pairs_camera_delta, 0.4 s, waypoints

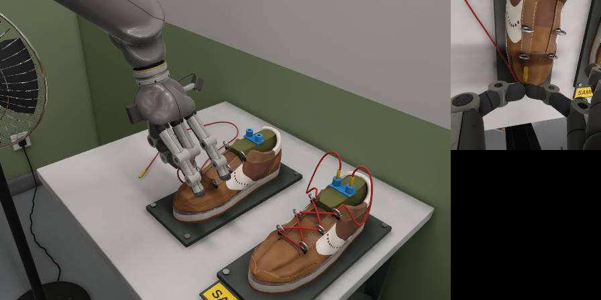R -88 32 771, 22 87 43, 64 20 -74, 0, tips 0 -13 158, 30 96 176, 0 9 161, -30 96 176. Camera 551, 3 -84 -54

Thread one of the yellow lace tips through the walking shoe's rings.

position x=+68 y=+29 z=-41 rotation rx=-0.6 ry=+1.0 rz=+1.1 thumb thumb_x=+0 thumb_y=+11 thumb_z=-8 index index_x=+0 index_y=+0 index_z=+0 middle middle_x=+0 middle_y=-19 middle_z=-13 ring ring_x=+0 ring_y=+0 ring_z=+0
